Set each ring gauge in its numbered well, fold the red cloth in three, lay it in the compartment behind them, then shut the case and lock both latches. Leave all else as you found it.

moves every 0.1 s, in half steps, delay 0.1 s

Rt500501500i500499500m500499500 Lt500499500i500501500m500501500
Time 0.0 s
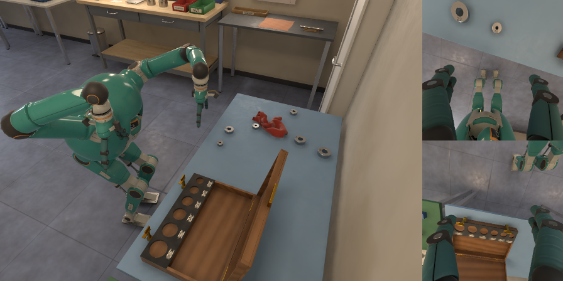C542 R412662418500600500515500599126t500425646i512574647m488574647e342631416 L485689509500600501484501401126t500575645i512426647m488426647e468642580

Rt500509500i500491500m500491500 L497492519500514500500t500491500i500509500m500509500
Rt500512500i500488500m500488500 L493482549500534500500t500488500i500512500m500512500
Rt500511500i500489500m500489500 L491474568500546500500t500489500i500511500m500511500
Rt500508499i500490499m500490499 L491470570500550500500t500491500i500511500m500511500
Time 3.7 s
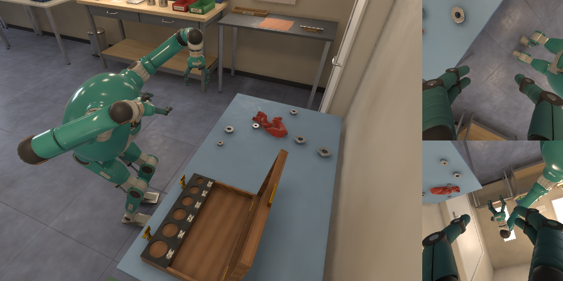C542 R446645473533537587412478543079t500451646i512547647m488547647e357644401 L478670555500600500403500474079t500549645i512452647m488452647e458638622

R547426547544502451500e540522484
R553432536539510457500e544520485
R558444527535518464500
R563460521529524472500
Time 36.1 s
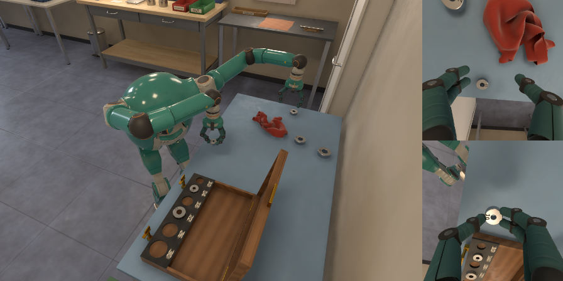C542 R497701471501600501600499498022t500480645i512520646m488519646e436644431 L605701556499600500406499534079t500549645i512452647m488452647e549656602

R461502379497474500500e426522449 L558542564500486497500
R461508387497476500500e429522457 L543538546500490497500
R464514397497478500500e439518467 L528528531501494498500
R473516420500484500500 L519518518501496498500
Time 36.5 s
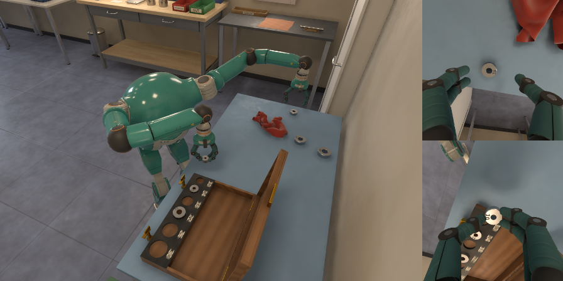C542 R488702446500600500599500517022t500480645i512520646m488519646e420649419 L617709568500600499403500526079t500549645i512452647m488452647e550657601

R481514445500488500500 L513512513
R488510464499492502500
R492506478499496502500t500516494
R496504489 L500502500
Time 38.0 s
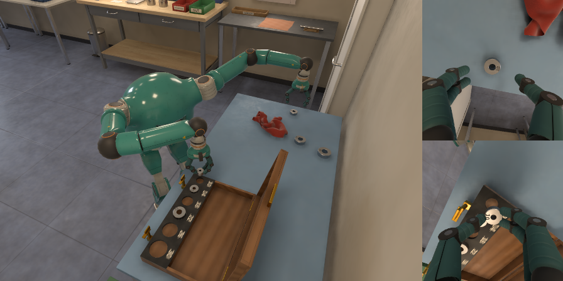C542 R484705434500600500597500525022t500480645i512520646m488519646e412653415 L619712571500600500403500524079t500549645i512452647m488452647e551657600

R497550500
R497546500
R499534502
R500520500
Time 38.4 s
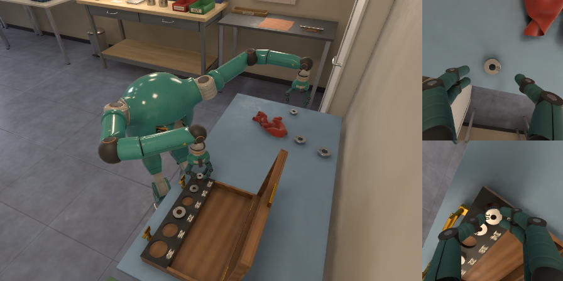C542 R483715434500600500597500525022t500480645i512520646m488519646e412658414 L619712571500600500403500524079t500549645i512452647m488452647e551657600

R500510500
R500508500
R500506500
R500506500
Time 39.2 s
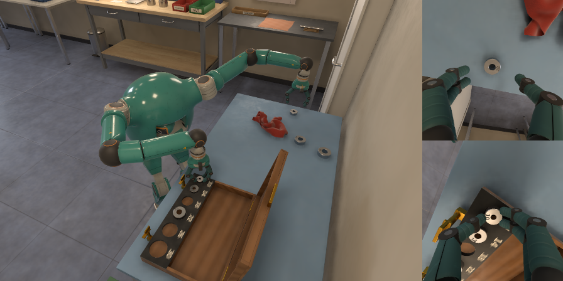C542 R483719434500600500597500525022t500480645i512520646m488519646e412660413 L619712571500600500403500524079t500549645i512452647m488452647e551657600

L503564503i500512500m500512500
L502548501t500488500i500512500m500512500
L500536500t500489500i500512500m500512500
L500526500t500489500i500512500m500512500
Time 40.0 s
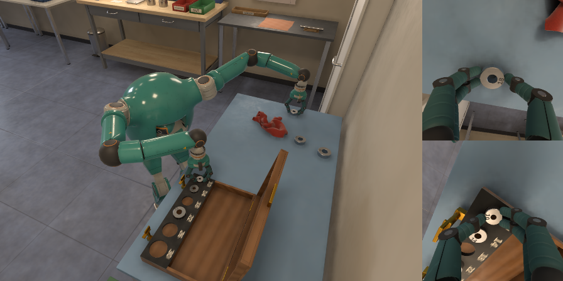C542 R483719434500600500597500525022t500480645i512520646m488519646e412660413 L619727571500600500403500524039t500528645i512472646m488472647e551658600

Lt500475489i500519494
Lt500475490i500520494m500524493
Lt500477491i500519494m500523493
Lt500478492i500518495
Lm500522494
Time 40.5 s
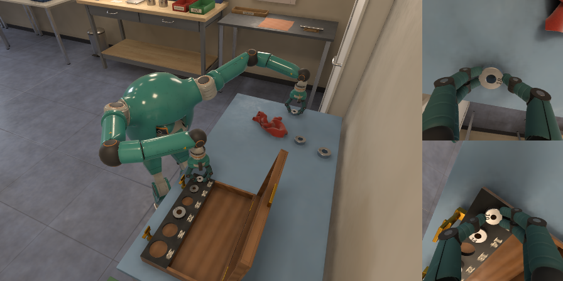C542 R483719434500600500597500525022t500480645i512520646m488519646e412660413 L619728571500600500403500524034t500524644i512475646m488472646e551658600

Lt500479492i500517495m500521494
Rt500512496i500490497m500491497 L498490499t500479492i500516495m500520494
Rt500504499i500496499m500497499 L494444492t500480493i500515496e494502508
R500498500t500499500i500501500m500501500e497492500 L487396484m500519495e492498509
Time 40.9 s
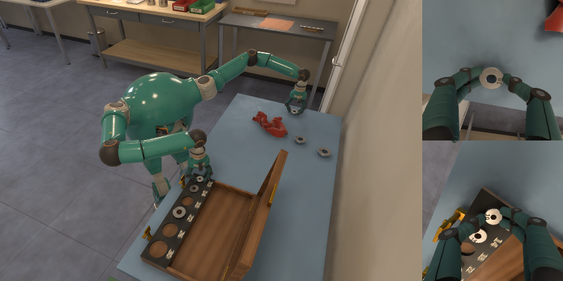C542 R483719434499600500597500525022t500480645i512520646m488519646e412660413 L619727571500600500403500524034t500525645i512475646m488472646e551658600

R498496499t500498500i500502500m500502500 L468382466500498500500t500481494e491492508
R498488499t500497500i500503500m500503500 L450398445500496500500i500514496e493490505
R496448499t500496500i500504500m500504500 L432438425502492501500m500518495e493496505
R487402497t500488500i500512500m500512500 L418472411500492503500t500481493i500513496m500517495e499500502
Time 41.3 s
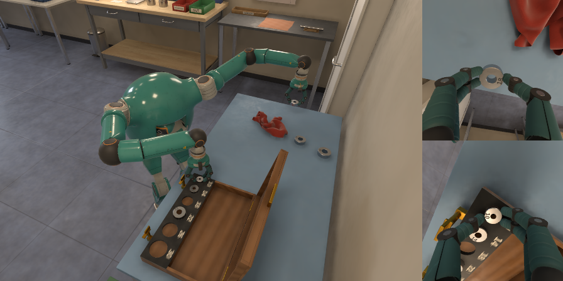C542 R483719434499600500597501525027t500478645i512522647m488521646e411659414 L614707566501600500403501523034t500525645i512475646m488473646e549657602

R464388491t500488500i500512500m500513500 L412492403499492502500t500482494i500512497
R434400482500498500500i500509500 L410498402499490502500m500516496
R405436473e407472496 L409500400500490503500t500483495
R388470466t500498500e385488495 L410500399499492502500i500511497m500515496
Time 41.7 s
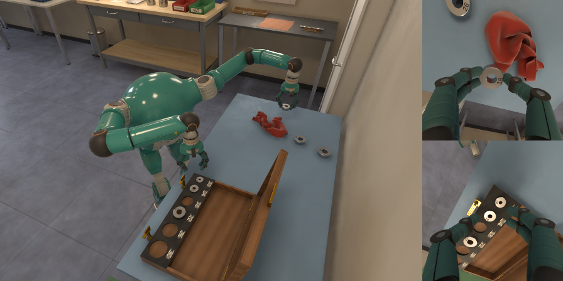C542 R475696432500600500597500525050t500466645i512533647m488533646e403649415 L595701544501600500401501515034t500526645i512475646m488473646e549656601

R379490464500500500500e375502500 L408500398499492502500
R376498464e375508510 L410500399499492502500t500484495
R376500464 L411500400499492502500t500485495i500510497
R375500463 L412500403499490502500m500514496
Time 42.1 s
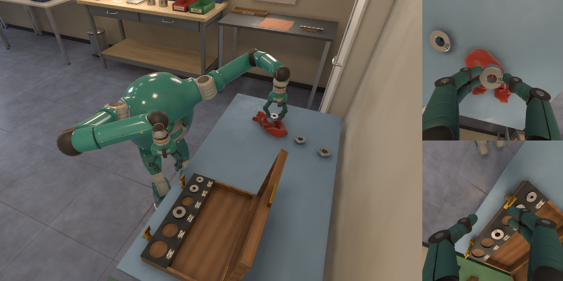C542 R453692425501600500597499526053t500464645i512534647m488535646e376648415 L577701525501600500400501510035t500526645i512475646m488473647e556655592

R375500463 L410500402500490503500t500486495
R376500464499500502500 L410500402500492503500
R376500464 L410500402499492502500e528494391
R376500464 L412498403499492502500e518488385
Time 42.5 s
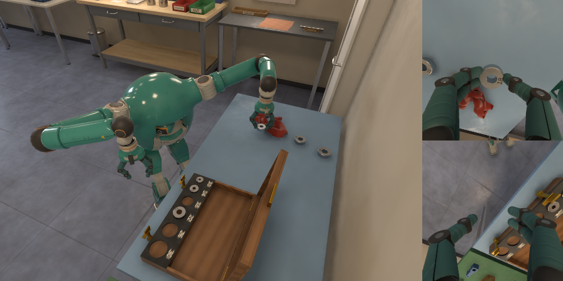C542 R422692416501600500597499526053t500464645i512534647m488535646e350652424 L556701500500600500400500503035t500526645i512475646m488473647e564654573

R375500463 L412498403500490500500t500484495m500515496e509488377
R383500465 L410500402500490500500e498492371
R429500480 L410500402499492502500e487494372
R477500494499500502500 L412498403499492502500e474492375
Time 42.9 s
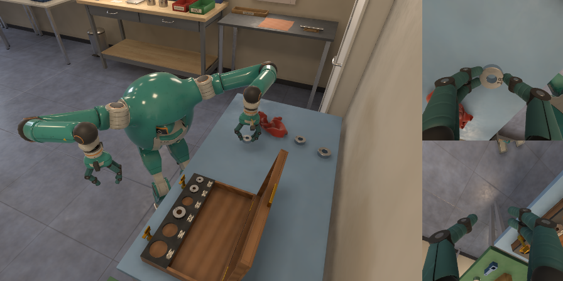C542 R396692409501600501597499526053t500464645i512534647m488535646e330654440 L536701479500600501400500496035t500526645i512475646m488473647e566652546

L413500404499490502500e462490377
L412500403500490500500e451490381
L410498402498492499500
L410498402497492500500
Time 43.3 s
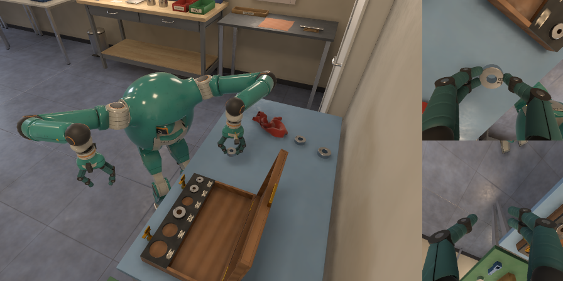C542 R393692408500600500597500526053t500464645i512534647m488535646e329654442 L517701457500600501401500489035t500526645i512475646m488473647e558650518

L412500403499492502500
L412500403499492502500
L412500403497492500500e404496415
L413500404498492499500
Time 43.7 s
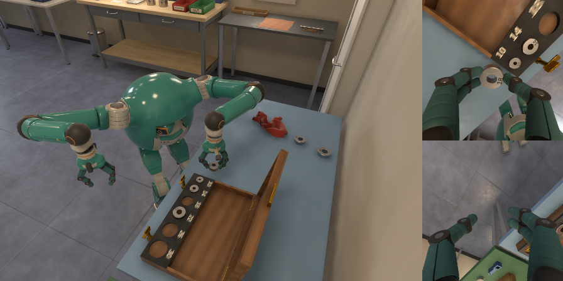C542 R393692408500600500597500526053t500464645i512534647m488535646e329654441 L498701435500600501402500483035t500526645i512475646m488473647e541651495

L418504408500492500500
L424512416499492502500
L443514434497494500500
L462512452
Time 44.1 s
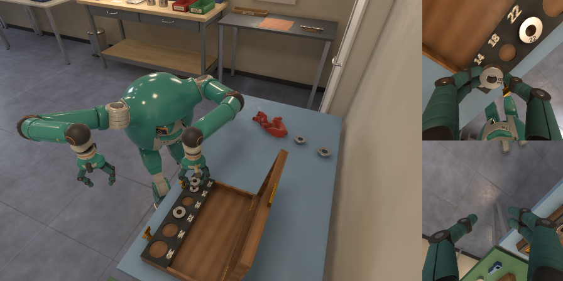C542 R393692408500600500597500526053t500464645i512534647m488535646e329654441 L479703415500600501403500476035t500526645i512475646m488473647e516652479

L476508470497498500500
L484504482
L493502489
hold
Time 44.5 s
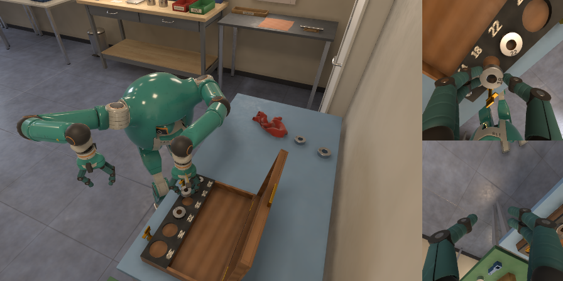C542 R393692408500600500597500526053t500464645i512534647m488535646e329654441 L473705408500600500403500475035t500526645i512475646m488473647e504655475

hold
hold
hold
L503520503
L506540502
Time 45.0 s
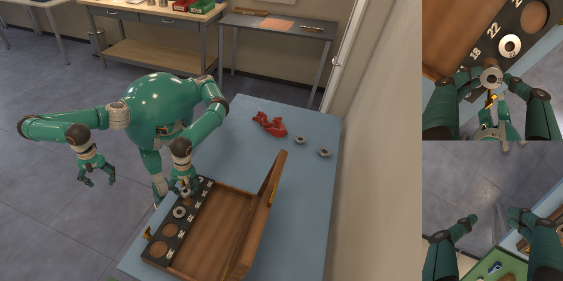C542 R393692408500600500597500526053t500464645i512534647m488535646e329654442 L472705407500600500403500475035t500526645i512475646m488473647e504655474

L507548501
L504546501
R500500500 L502534501
L500520500
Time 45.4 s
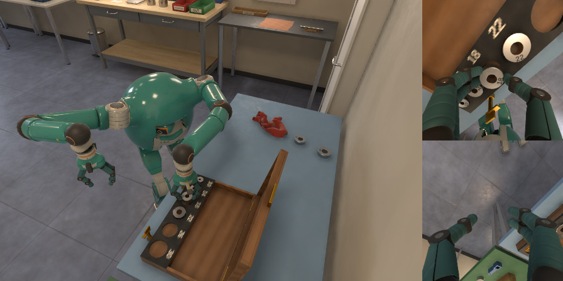C542 R393692408500600500597500526053t500464645i512534647m488535646e329654442 L474715408500600500403500475035t500526645i512475646m488473647e507660474

L500510500
L499508502
L500506500
L500506500
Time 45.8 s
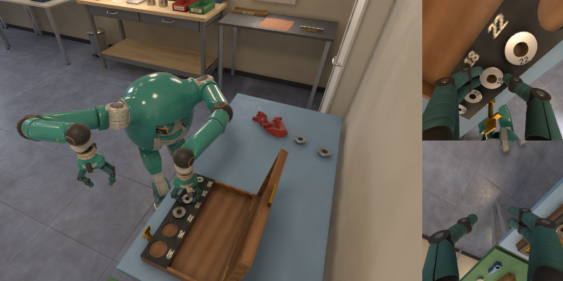C542 R393692408500600500597500526053t500464645i512534647m488535646e329654442 L474718408500600500403500475035t500526645i512475646m488473647e508662474

hold
hold
Lt500492498i500505499m500507499
L500502500t500499500i500500501m500500501
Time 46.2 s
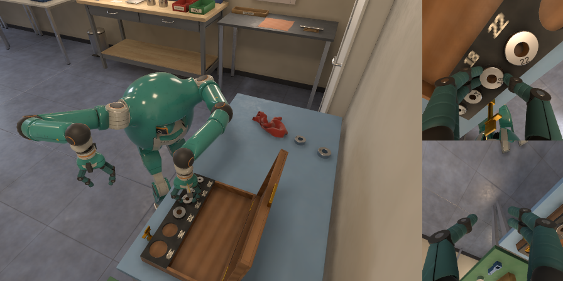C542 R393692408500600500597500526053t500464645i512534647m488535646e329654441 L474718408500600500403500475035t500526645i512475646m488473646e508662474

L500500500t500501500i500498500m500498500
L502492501t500502500i500497500m500497500
L509452505t500503500i500496500m500496500
L521410515t500508500i500492500m500492500
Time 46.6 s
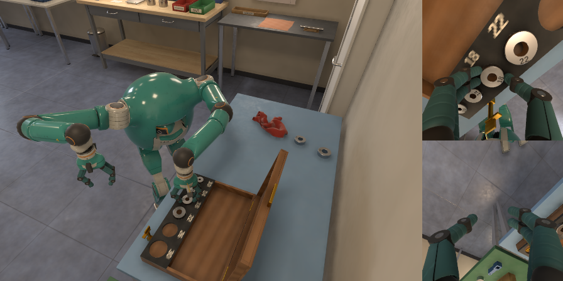C542 R393692408500600500597500526053t500464645i512534647m488535646e329654441 L474717408500600500403500475039t500529646i512473646m488471647e508661474

L550416537t500516500i500484500m500485500
L580446557t500523500i500477500m500478500
L600476568t500520500i500479500m500481500
L605492571e611486569
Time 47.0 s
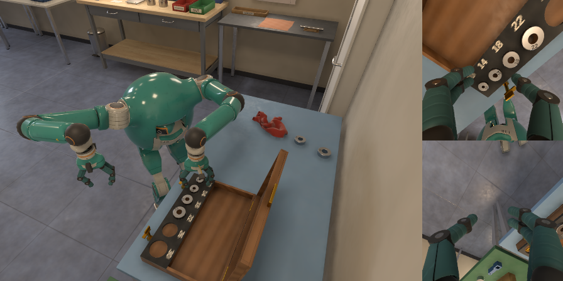C542 R393692408500600500597500526053t500464645i512534647m488535646e329654442 L487701417500600499403500475074t500546646i512456647m488454647e520652480

L605500574
L605500574
L605500574
L606500573
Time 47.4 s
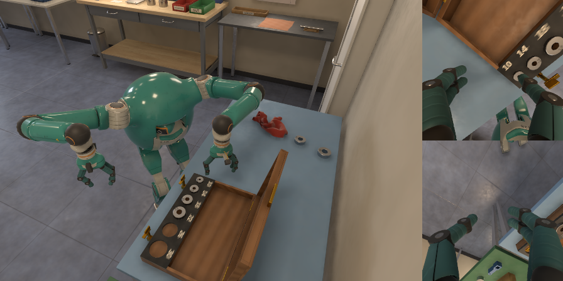C542 R393692408500600500597500526053t500464645i512534647m488535646e329654442 L510701433500600499403499475091t500555646i512447647m488446647e543651497

L606500573501500498500e564500589
L605500574e555500593
L603498573e547502591
L603500573
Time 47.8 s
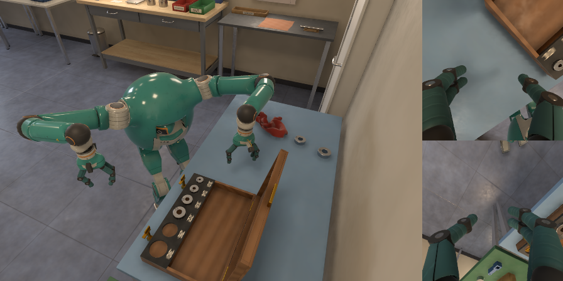C542 R393692408500600500597500526053t500464645i512534647m488535646e329654442 L530701448500600499403500475092t500555646i512447647m488446647e558651517

L605502574
L605500574
L603500573
L605500571
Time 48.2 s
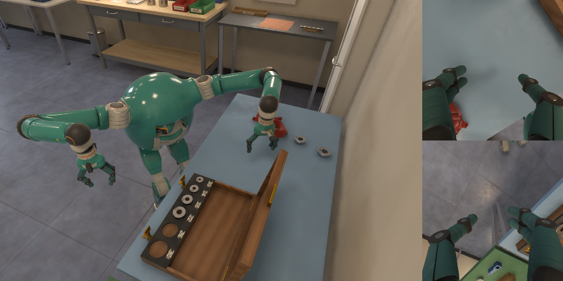C542 R393692408500600500597500526053t500464645i512534647m488535646e329654442 L555701466500600500403500475092t500555646i512447647m488446647e565653537

L606500573e505500575
L605500574
L603498573
L603500573
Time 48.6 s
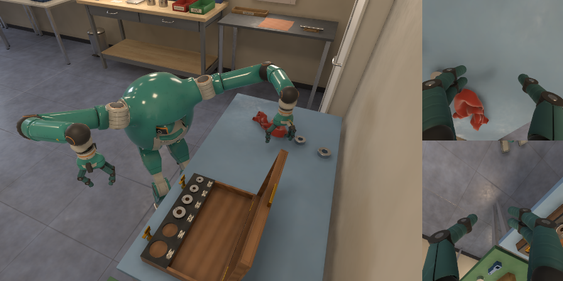C542 R393692408500600500597500526053t500464645i512534647m488535646e329654442 L578701483499600500403499475092t500555646i512447647m488446647e567654553

L606504573
L603510573
L593524567
L582534558
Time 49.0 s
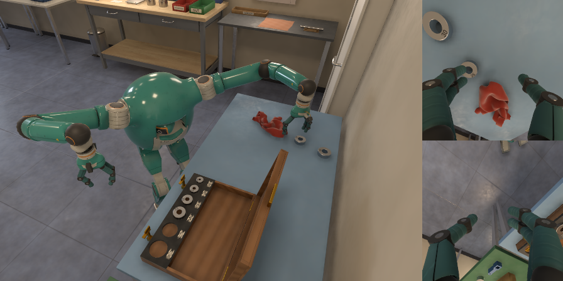C542 R393692408500600500597500526053t500464645i512534647m488535646e329654442 L598702497499600500403499475092t500555646i512447647m488446647e567656563

L561536543500500497500
L541530529
L527520517
L517514511
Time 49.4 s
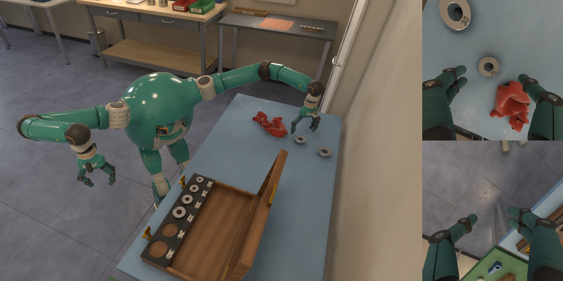C542 R393692408500600500597500526053t500464645i512534647m488535646e329654442 L613710507500600500403500475092t500555646i512447647m488446647e567658565

L506508505
L503502503
hold
hold
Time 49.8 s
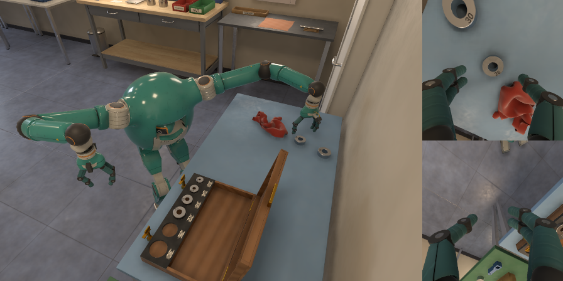C542 R393692408500600500597500526053t500464645i512534647m488535646e329654442 L614711508500600500403500475092t500555646i512447647m488446647e567659565

L497532500t500494500i500504500m500504500
L496562499t500487500i500512500m500511500
L497564500i500512500m500512500
L499550502i500512500m500512500e500500500
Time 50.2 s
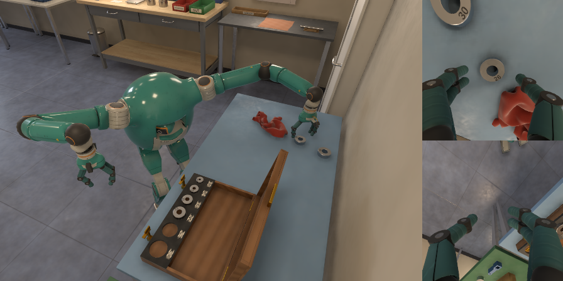C542 R393692408500600500597500526053t500464645i512534647m488535646e329654442 L614719508500600500403500475078t500547646i512453647m488452647e567660566

L499536502t500496500i500512500m500512500e499498502
L500522500t500497500i500512500m500512500
L500514500t500496500i500505500m500506500
Lt500490500i500505500m500505500
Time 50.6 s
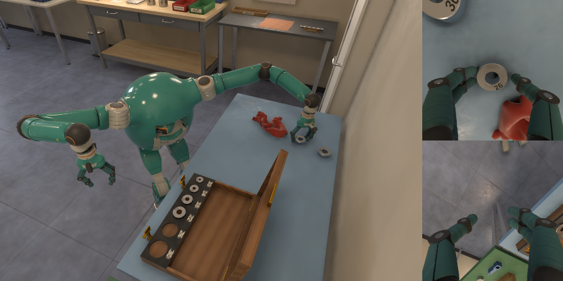C542 R393692408500600500597500526053t500464645i512534647m488535646e329654442 L614726508500600500403500475058t500541646i512466647m488465647e567660566

Lt500497499m500502499
Lt500488498i500511498m500511498
Lt500479494i500519495m500519495
Lt500473492i500522494m500522494
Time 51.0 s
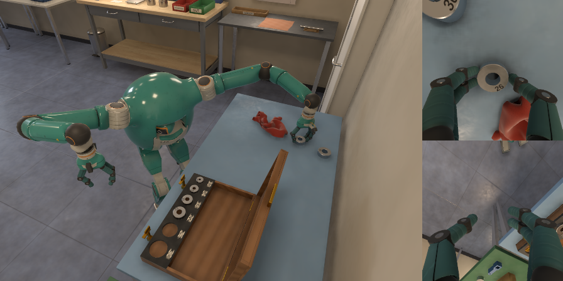C542 R393692408500600500597500526053t500464645i512534647m488535646e329654442 L614727508500600500403500475051t500536645i512468647m488468646e567661566

Lt500472491i500522494m500522494
Lt500474492i500521495m500521495
Lt500477494i500519496m500519496
Lt500479494i500517496m500518496
Lt500480495i500516496m500517496
Lt500482496m500516497
L500480500t500483496i500514497m500514497
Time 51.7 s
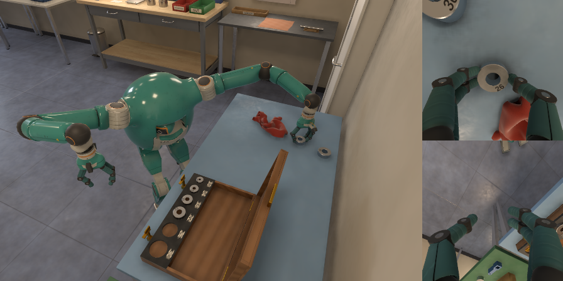C542 R393692408500600500597500526053t500464645i512534647m488535646e329654442 L614727508500600500403500475047t500534645i512471647m488470646e567661566

L500444500t500484496
L500418500t500484497i500513497m500513497
L500408500t500485497
L500410500i500512497
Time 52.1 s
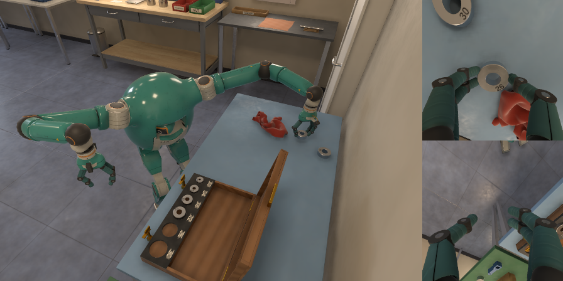C542 R393692408500600500597500526053t500464645i512534647m488535646e329654442 L614714508500600500403500475048t500535645i512471647m488470647e567659566

L500412500t500485497m500512497
L498434499
L498468499
L500492500
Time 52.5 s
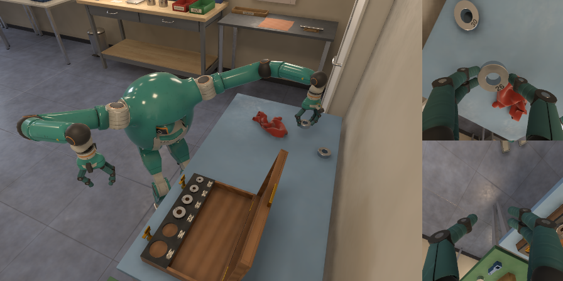C542 R393692408500600500597500526053t500464645i512534647m488535646e329654442 L614699508500600500403500475048t500535645i512471647m488470647e566656564

hold
hold
B502500496
B509500483
B517499465
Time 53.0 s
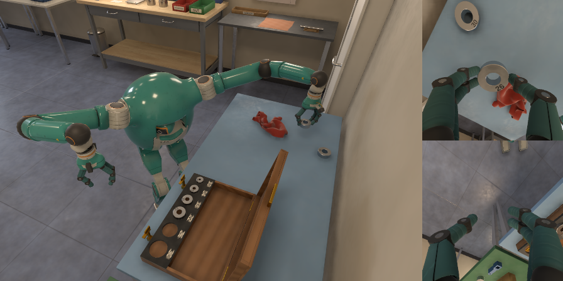C542 R392692408500600500597500525053t500464645i512534647m488535646e329654442 L614698508500600500403500475048t500535645i512471647m488470647e567656563

B525498449
B530498440
B531498437
B528498441
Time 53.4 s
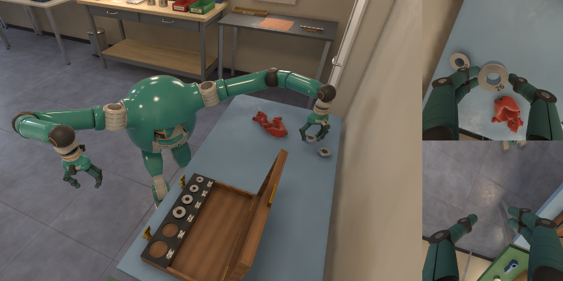C542 R379692405500600500599500512053t500464645i512534647m488535646e320654447 L612699473500600500401500489048t500535645i512471647m488470647e573656535

B523498452
B516499467
B507499485
hold
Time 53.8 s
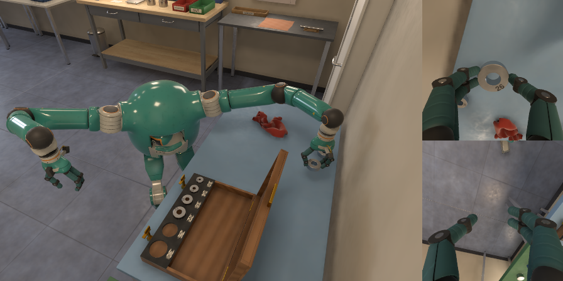C542 R364693404500600500600500497053t500464645i512534647m488535646e312654455 L604699436500600500400500504048t500535645i512471647m488470647e575656503

hold
hold
hold
hold
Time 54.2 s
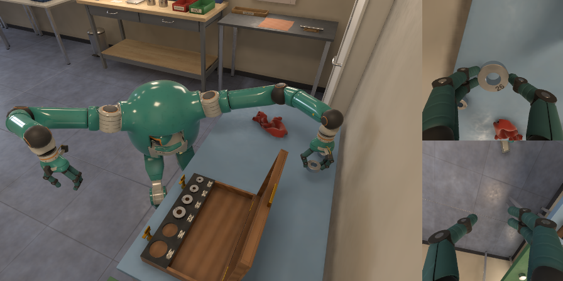C542 R363692405500600500600500496053t500464645i512534647m488535646e312654455 L604698436500600500400500504048t500535645i512471647m488470647e574656503

hold
hold
L442500507500496500500
L386502512500492500500
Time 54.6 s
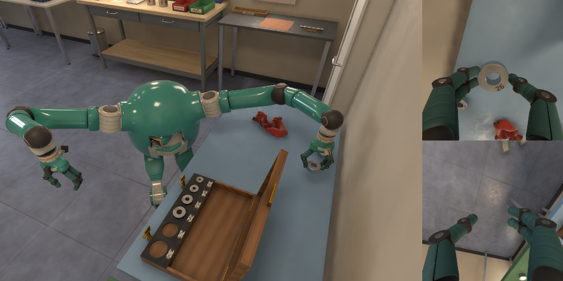C542 R363692404500600500600500496053t500464645i512534647m488535646e312654455 L604699436500600500400500504048t500535645i512471647m488470647e575656503

L365502518500490500500
L364502517500488500500
L365504515502488501500
L365504515500490503500
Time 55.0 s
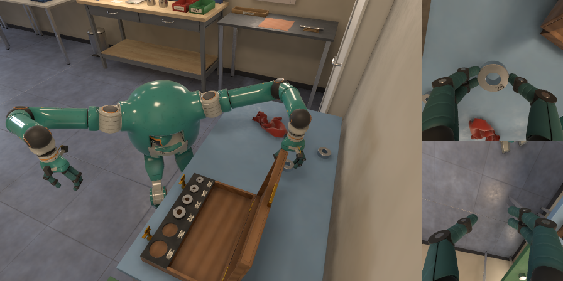C542 R363692404500600500600500496053t500464645i512534647m488535646e312654455 L573700439501600500400501496048t500535645i512471647m488470647e575655512

L365502515500490503500
L366502508500490503500
L369502482500488503500e493490437
L375502456502488501500e486488405
